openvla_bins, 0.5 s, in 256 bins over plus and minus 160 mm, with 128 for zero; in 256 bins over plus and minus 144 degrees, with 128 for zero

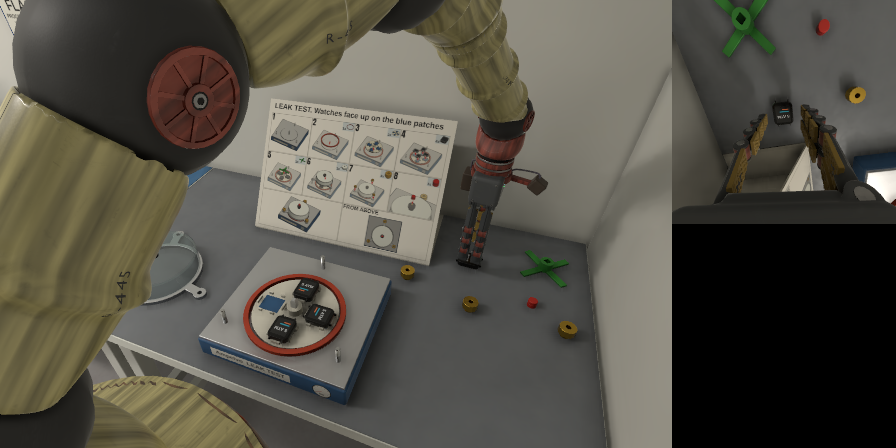R 284 40 843, 2 79 61, -47 55 -69, 54. Base. Camera 1393, -3 -79 -61

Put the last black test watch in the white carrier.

128 134 134 128 126 127 105 128 128 128
